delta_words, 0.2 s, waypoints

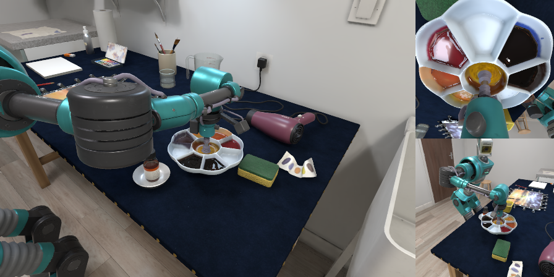R 10 390 508, -1 100 0, -32 0 -95, 0. Camera 454, 2 57 82, 100 -3 0

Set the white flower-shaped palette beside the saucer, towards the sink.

R right 27 up 1 near 69 tipaway 0
